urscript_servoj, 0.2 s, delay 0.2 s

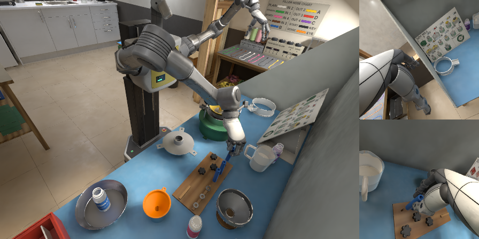R joints 114 45 -122 111 70 -65 128, 690 -145 910, 0 0 -100, 83 -56 0, 8, tips 17 38 134, 26 63 135, 6 62 135, -11 47 60. L joints -28 93 76 115 102 -98 25, 386 555 1196, 0 0 -100, -100 0 0, 104, tips 9 10 133, 25 -112 135, 7 -113 135, -11 -113 131. Torso joints 612. Base. Camera 812 -668 1464, -48 59 -65, 74 67 7
servoj([1.9891, 0.7792, -2.1268, 1.9306, 1.2283, -1.1367, 2.2273]) # right
rq_move(235) # right
set_thumb([0.017, 0.038, 0.134]) # right
set_index([0.026, 0.063, 0.135]) # right
set_middle([0.006, 0.062, 0.135]) # right
set_ring([-0.011, 0.047, 0.060]) # right
servoj([-0.4814, 1.6261, 1.3314, 2.0118, 1.7882, -1.7127, 0.4307]) # left
rq_move(0) # left
set_thumb([0.009, 0.010, 0.133]) # left
set_index([0.025, -0.112, 0.135]) # left
set_middle([0.007, -0.113, 0.135]) # left
set_ring([-0.011, -0.113, 0.131]) # left
set_torso([0.612])
set_base([0.000, 0.000, 0.0000])

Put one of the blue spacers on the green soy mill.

servoj([2.0920, 0.7321, -2.0596, 1.9007, 1.4359, -1.2722, 2.2709]) # right
rq_move(255) # right
set_thumb([0.017, 0.051, 0.130]) # right
set_index([0.024, 0.056, 0.133]) # right
set_middle([0.006, 0.056, 0.132]) # right
set_ring([-0.012, 0.047, 0.060]) # right
servoj([-0.4821, 1.6227, 1.3303, 2.0137, 1.7869, -1.7113, 0.4294]) # left
set_torso([0.613])
